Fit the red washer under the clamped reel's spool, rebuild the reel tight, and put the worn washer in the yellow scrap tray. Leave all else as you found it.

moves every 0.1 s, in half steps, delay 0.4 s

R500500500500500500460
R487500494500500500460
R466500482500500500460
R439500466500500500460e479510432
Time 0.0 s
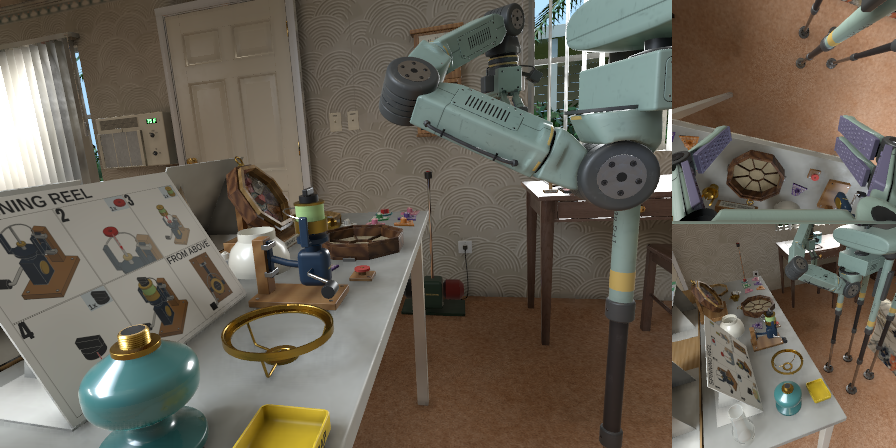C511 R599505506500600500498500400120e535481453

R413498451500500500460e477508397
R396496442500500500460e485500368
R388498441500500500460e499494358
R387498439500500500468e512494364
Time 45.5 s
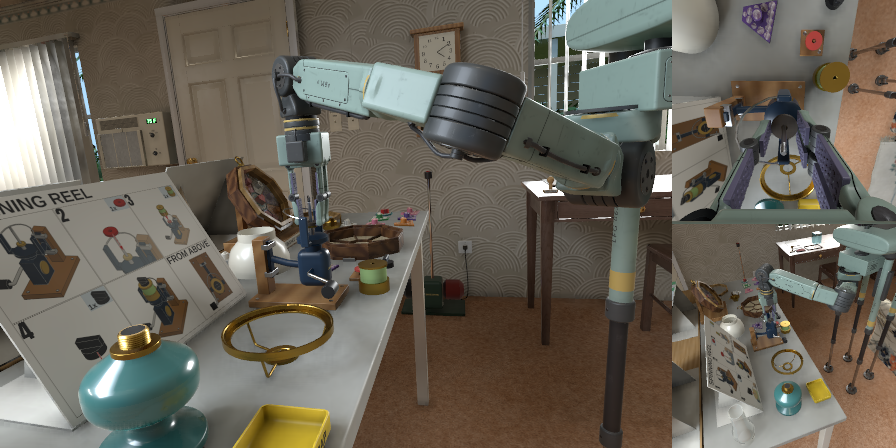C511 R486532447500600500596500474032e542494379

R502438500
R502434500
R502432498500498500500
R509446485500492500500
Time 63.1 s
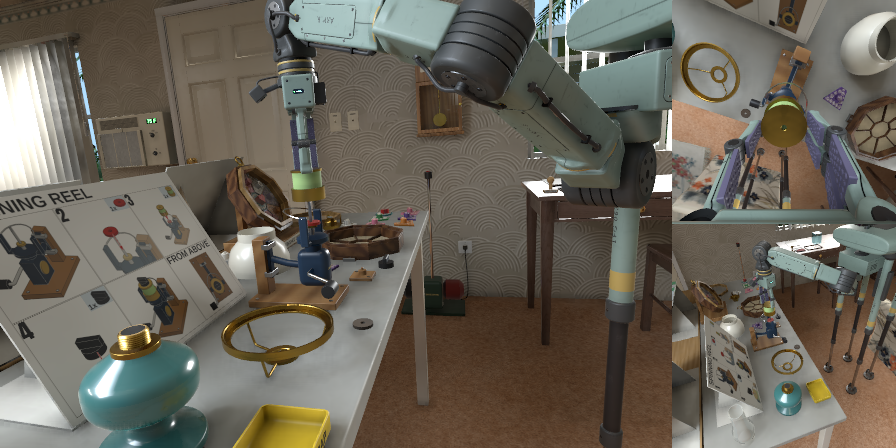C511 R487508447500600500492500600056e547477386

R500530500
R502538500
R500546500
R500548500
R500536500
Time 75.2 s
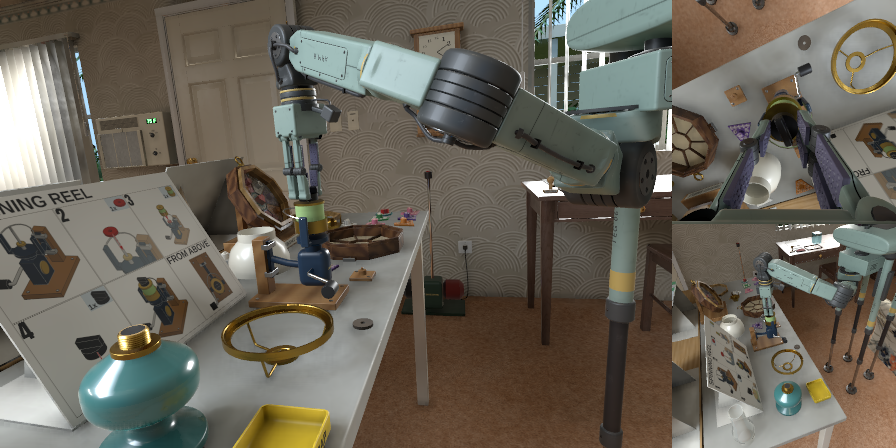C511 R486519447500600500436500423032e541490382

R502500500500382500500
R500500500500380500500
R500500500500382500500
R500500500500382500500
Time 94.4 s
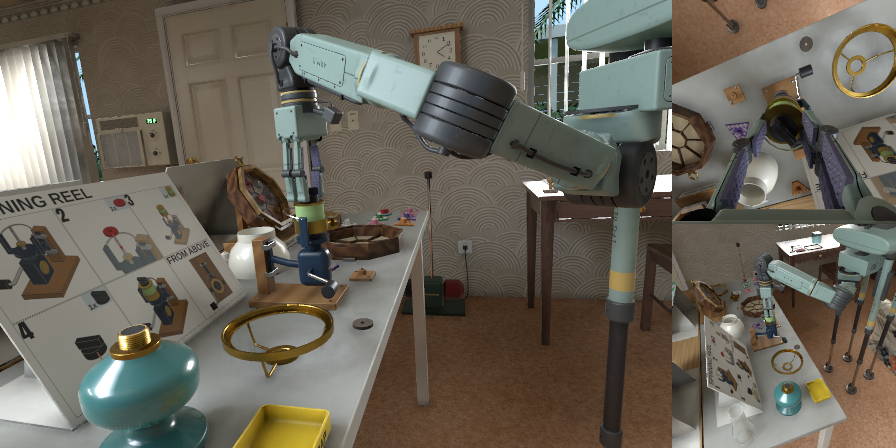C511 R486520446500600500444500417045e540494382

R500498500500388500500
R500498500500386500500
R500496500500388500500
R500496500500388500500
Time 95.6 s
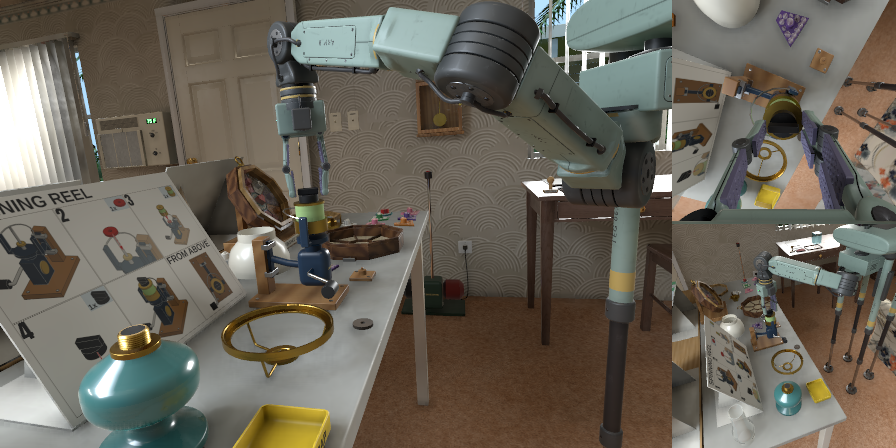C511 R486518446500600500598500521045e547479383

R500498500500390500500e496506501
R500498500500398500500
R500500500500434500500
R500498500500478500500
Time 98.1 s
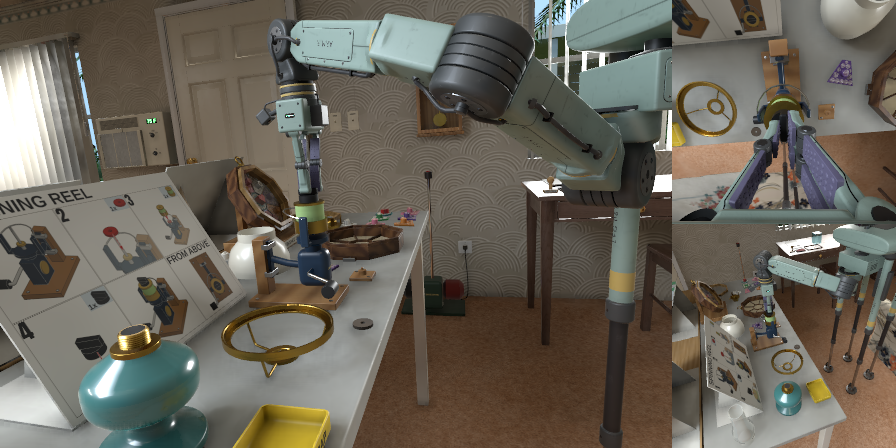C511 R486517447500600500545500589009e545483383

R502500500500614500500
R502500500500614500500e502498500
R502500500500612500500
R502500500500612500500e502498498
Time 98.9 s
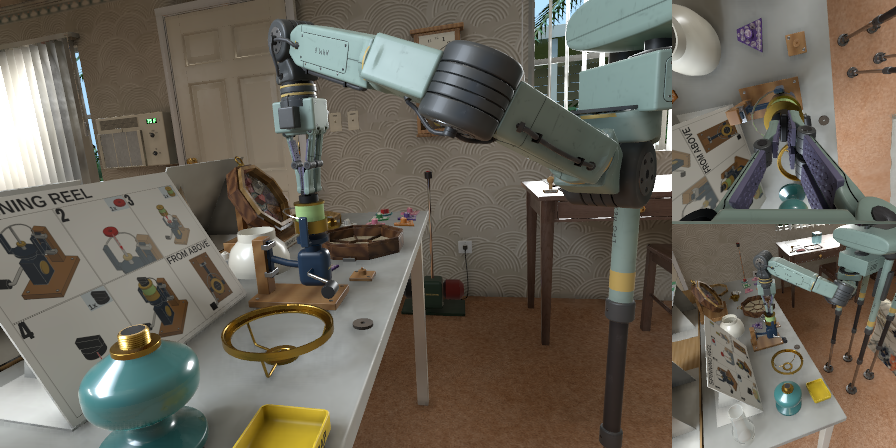C511 R486518446500600500583500444009e541489383

R502500500500582500500
R502500498500554500500
R502500498500542500500
R502500498500538500500
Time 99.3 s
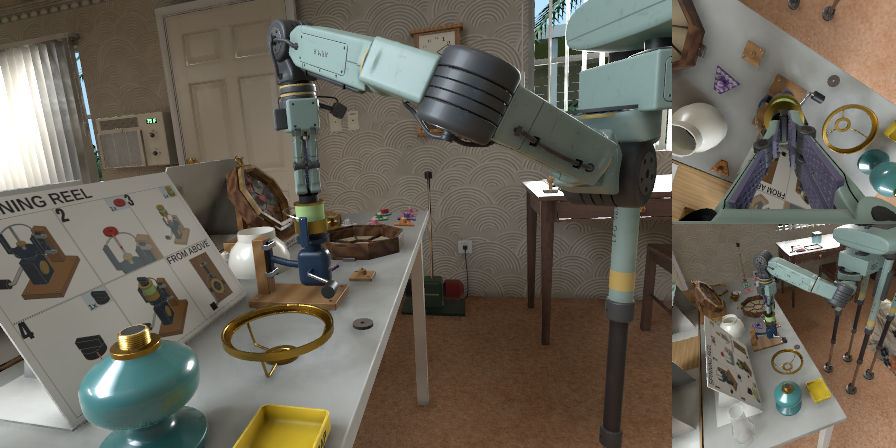C511 R486518447500600500513500401009e541489383

R502500500500538500500
R502500498500536500500
R502500498500524498500
hold
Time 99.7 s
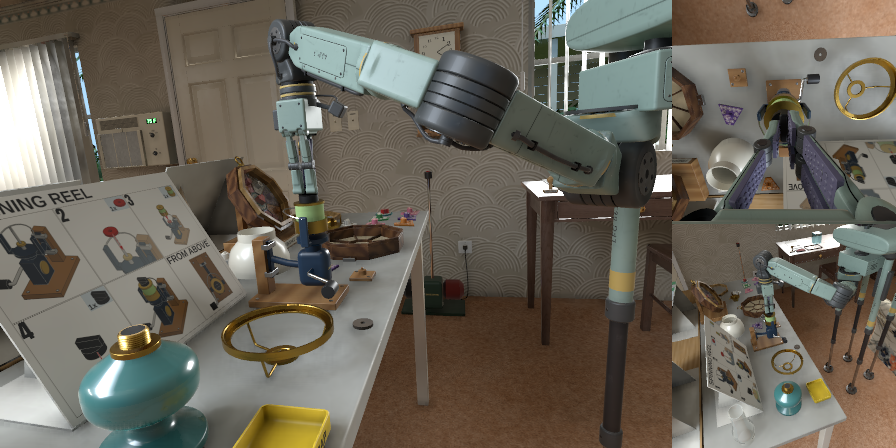C511 R486518447500600500466500406009e540491383

hold
R500500500500500500500
hold
hold
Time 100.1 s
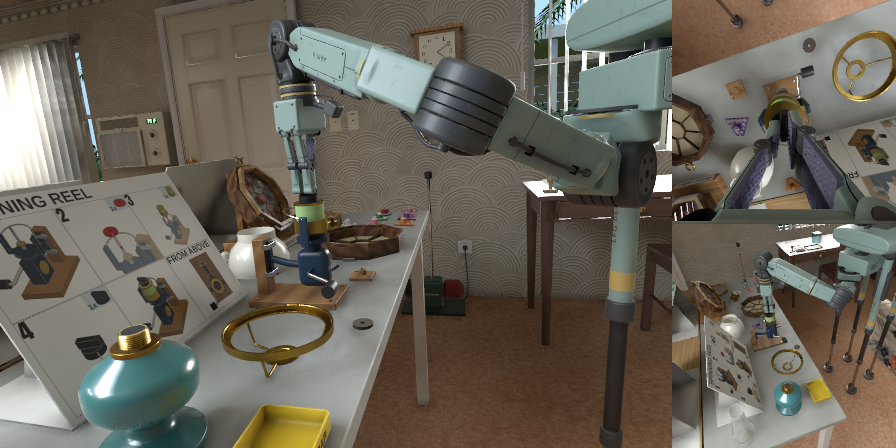C511 R486518447500600501445500416009e540493383

hold
R500500500500500500537
R502500498500502500500
R502500498498504500500e506486499
Re506484501
R500498500
hold
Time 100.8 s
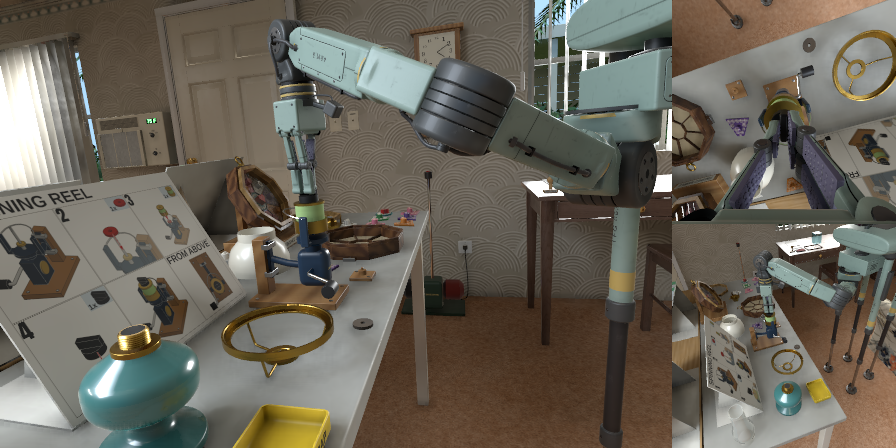C511 R486518447500600501445500416010e540493383

hold
hold
hold
R500486500e506482503
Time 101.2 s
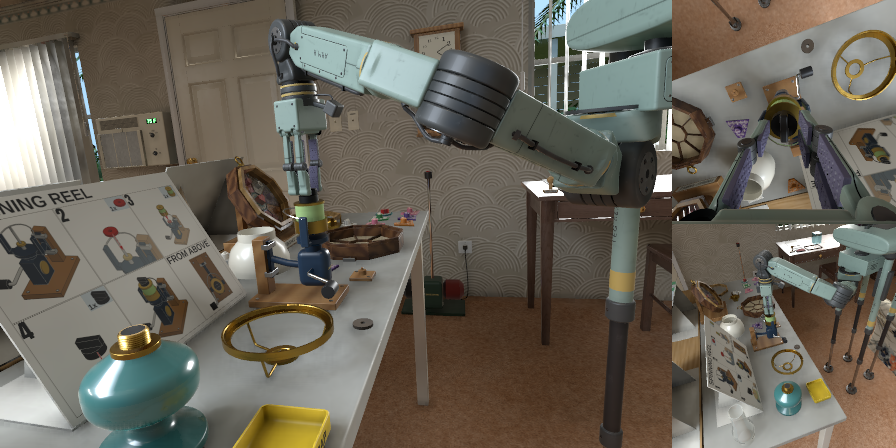C511 R486517446500600500444500417041e541491383

R500470498e509470508
R508466489500488500500
R514474478500470500500
R523484461500444500500
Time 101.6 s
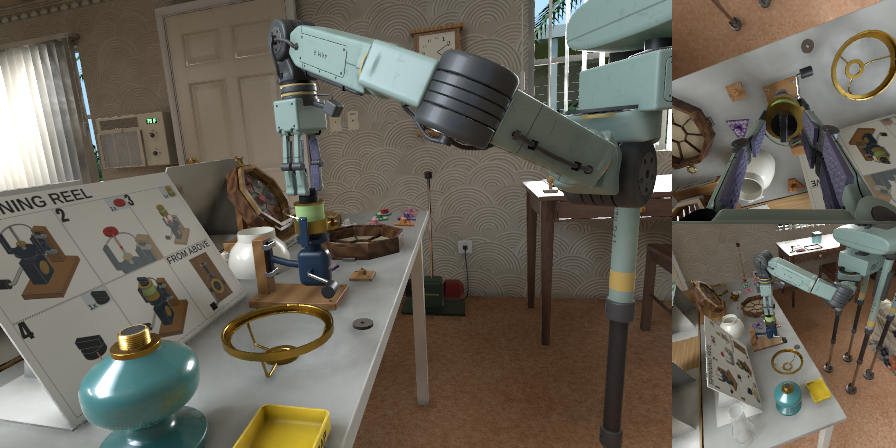C511 R486517446500600500444500417046e541491383

R531492446500420500500
R539502438500402500500
R539512436500394498500
R537528437500390498500
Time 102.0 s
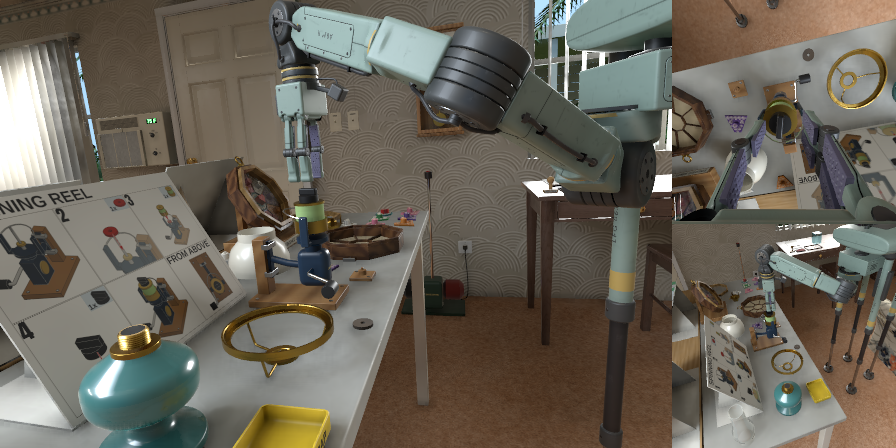C511 R488511443500600500458500409046e544485382

R534542445500392500500
R528554452500390500500
R523560459500392500500e542508464
R519568469500394498500e524534463
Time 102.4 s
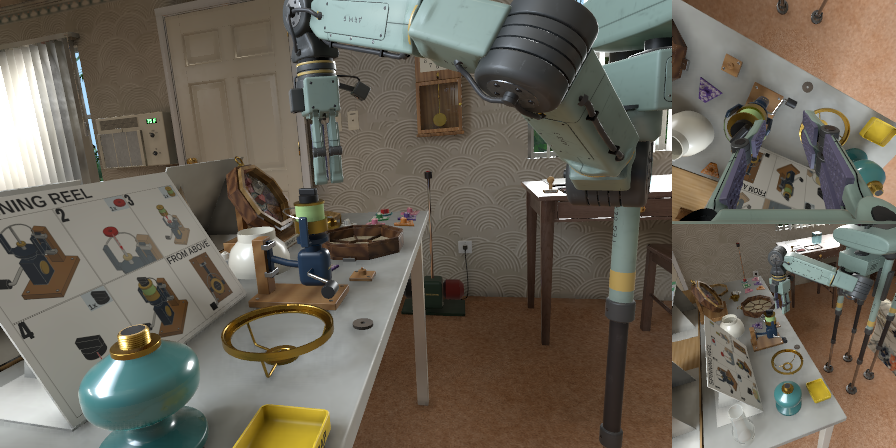C511 R497512430500600500530500405046e555481371

R514574474500392498500e519532469
R511576480500390500500e514534474
R511578486500388500500e514532476
R508580489500390500500e509530481
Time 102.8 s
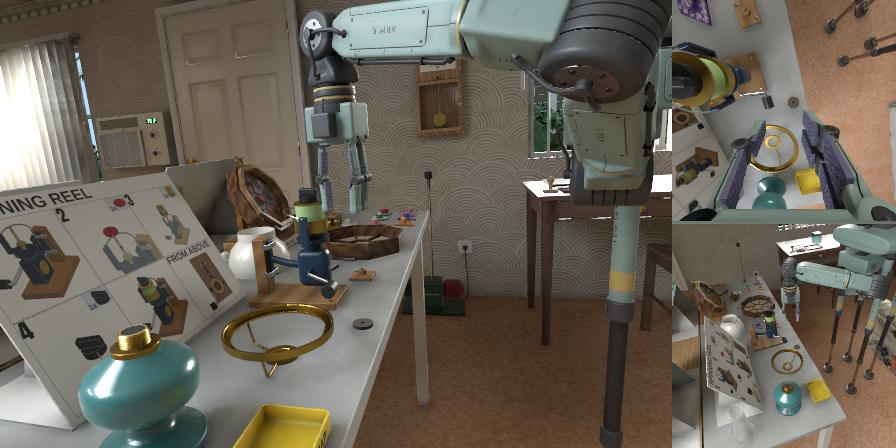C511 R503525420500600500590500457046e568481361

R506578491500392500500e503534484
R503576492500396500500e502526488
R503572494500408500500e503510494
R502564498500430500500e500508498
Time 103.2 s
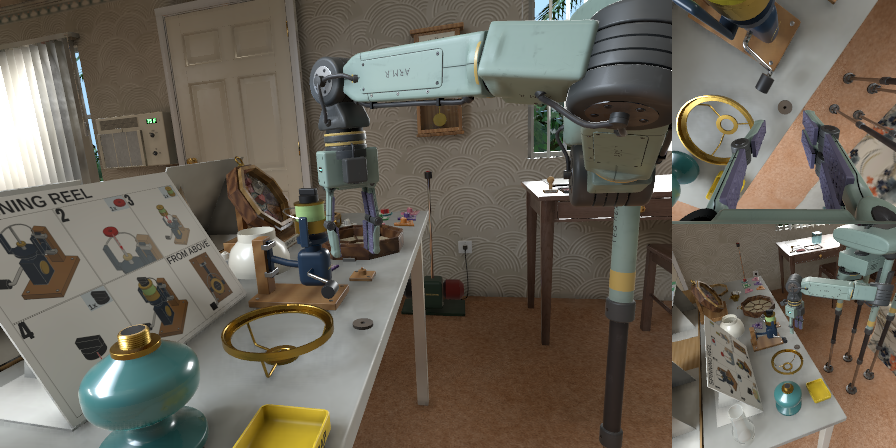C511 R505542416500600500593500537046e571488355

R502552500500460500500
R500540500500480500500
R500530500
R500516500
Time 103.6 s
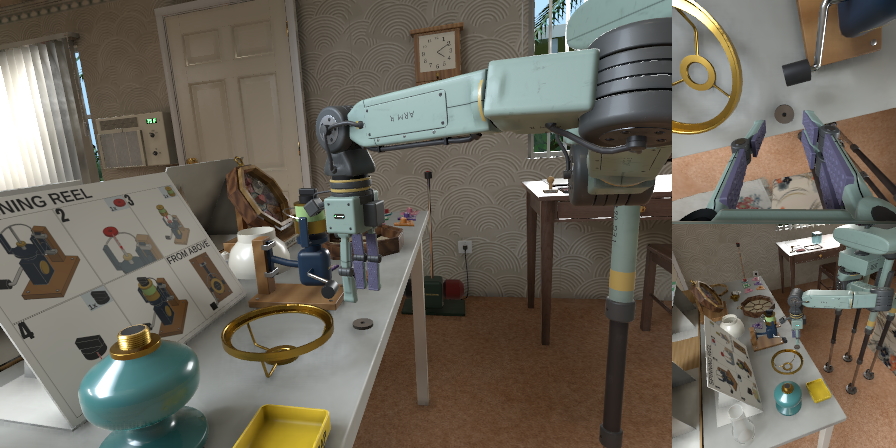C511 R506558414500600500545500589046e572493353

hold
hold
R500500500500500500497
R500502500
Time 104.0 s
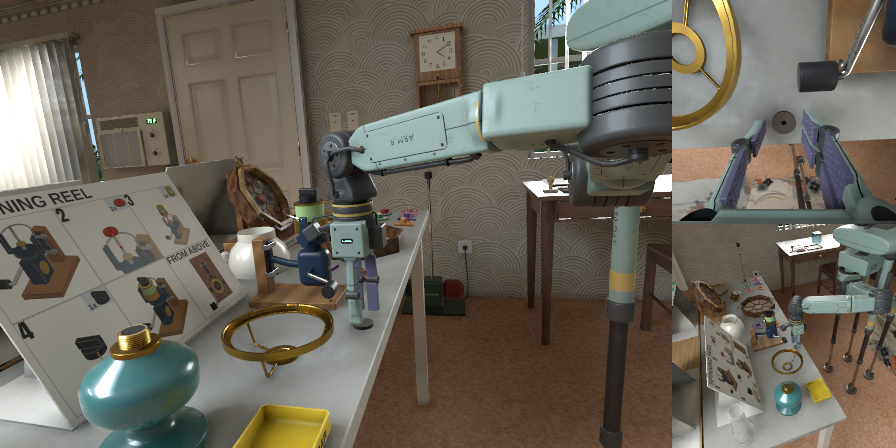C511 R506566414501600500532500595046e571496352

R502506500
R502508498
R500508498
R500508500
R500510502
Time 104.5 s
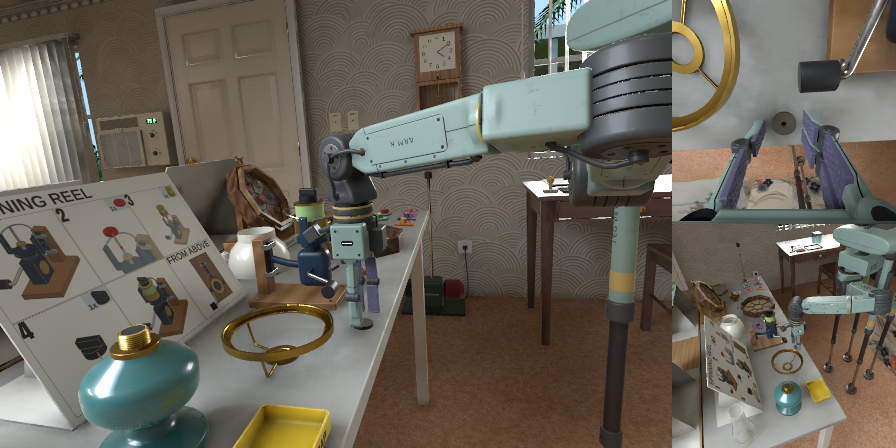C511 R506567414500600500532500595046e571496352

hold
hold
hold
R500500498500500502478
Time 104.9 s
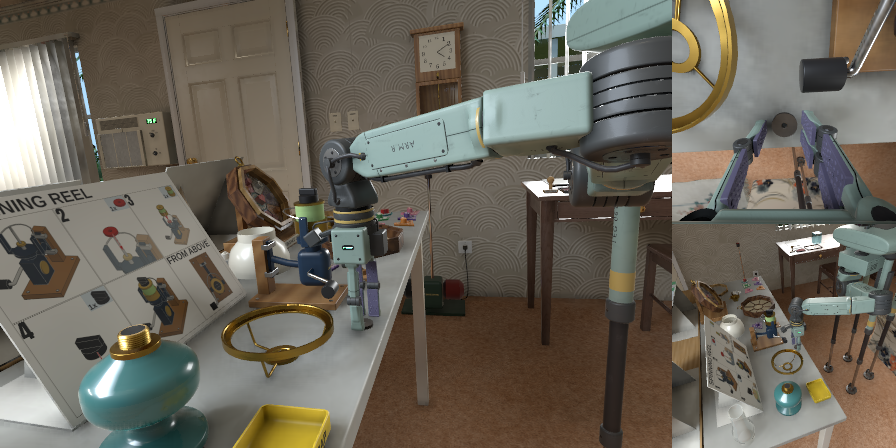C511 R506568414500600500532500595043e571497352

hold
R500500500500500500500
hold
hold
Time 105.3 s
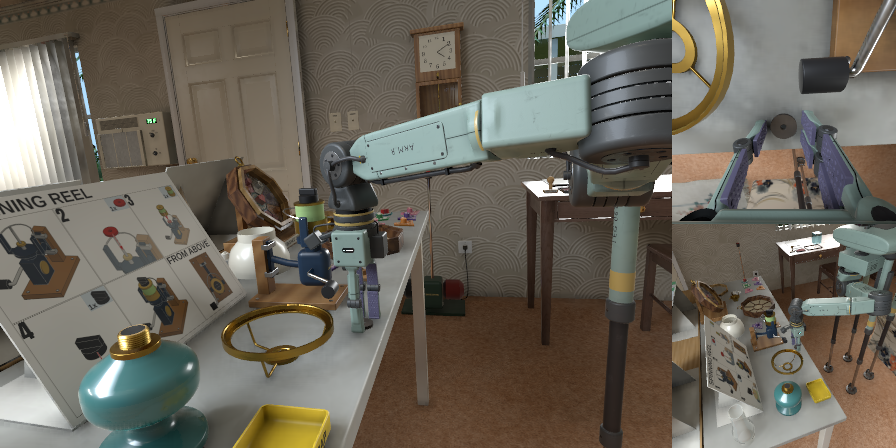C511 R506569414500600500532500595043e570497352

hold
R500492500
R500474500500498500500
R497454491500486500500
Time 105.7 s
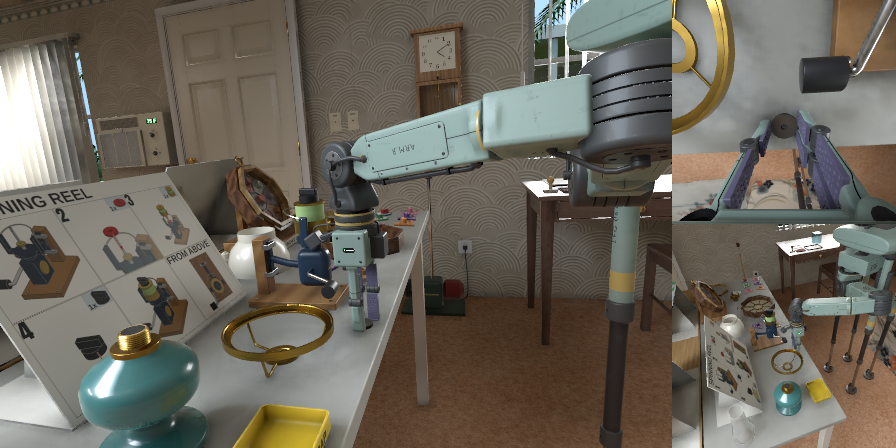C511 R506569414500600500533500595032e571497352

R492440476500466500500
R485438457500442500500e517492495
R477452433500416500500e520502489
R470470414500398498500
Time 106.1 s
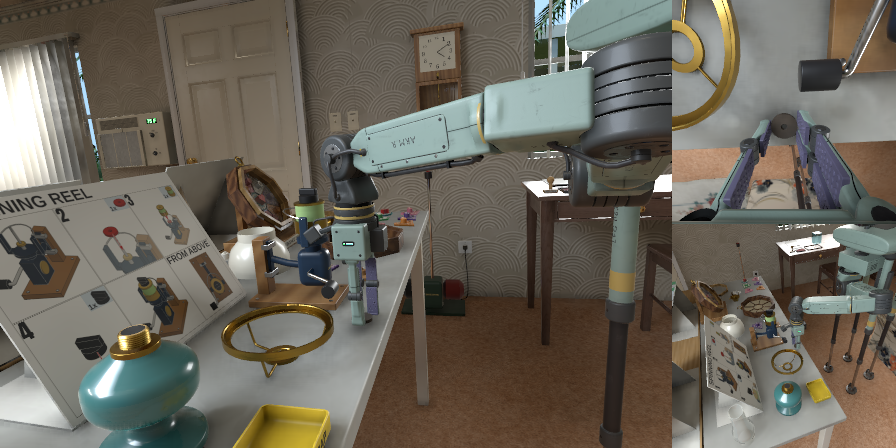C511 R506566414500600500531500595032e571496352

R467486407500394498500e518504491
R465494403498390500500e512514490
R464500401498390500500e509504495
R466500401498392500500e506490501
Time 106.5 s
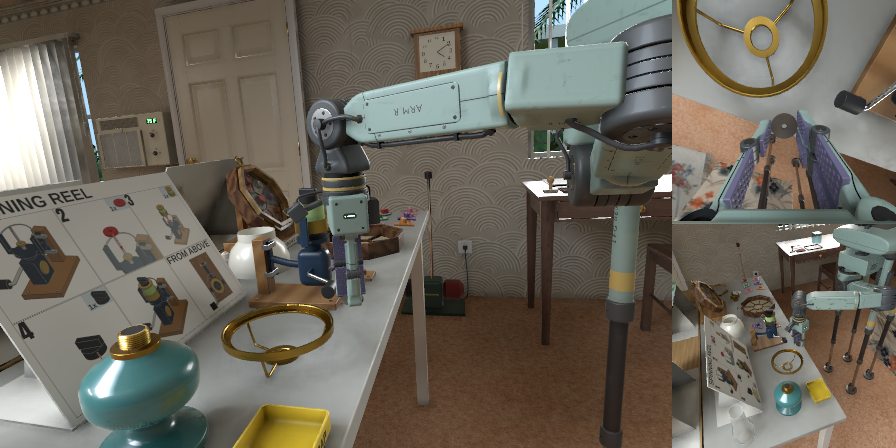C511 R502554403500600501480499598032e576493351

R467500403498392502500e499488504
R465500403498392502500
R463502403498390500500
R465504405498392500500
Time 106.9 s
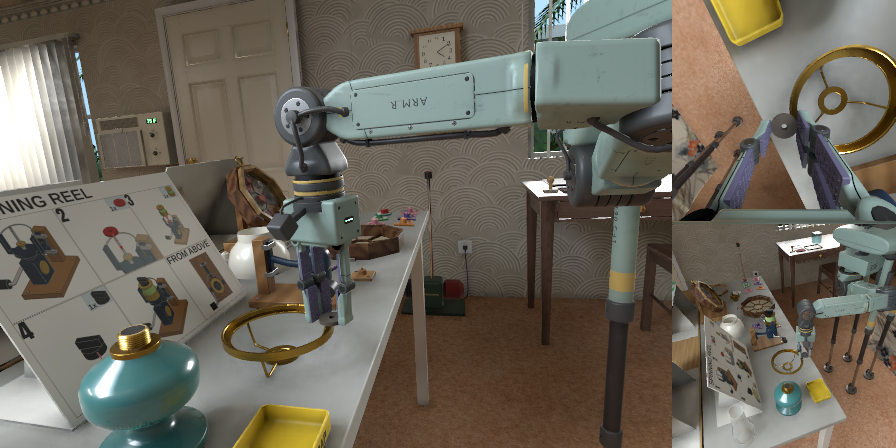C511 R494553381501600501415500552032e578493350

R467508407498390502500
R471516420498398502500
R477528441498408500500
R486536463498426500500
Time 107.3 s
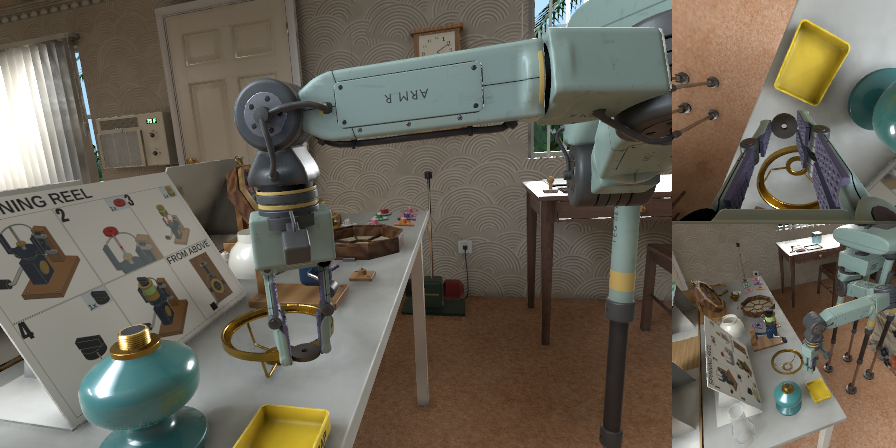C511 R487553360501600501404501472032e577492351

R492532485498452500500
R499520496498478502500
R500510500500492502500
R500502500500498500500
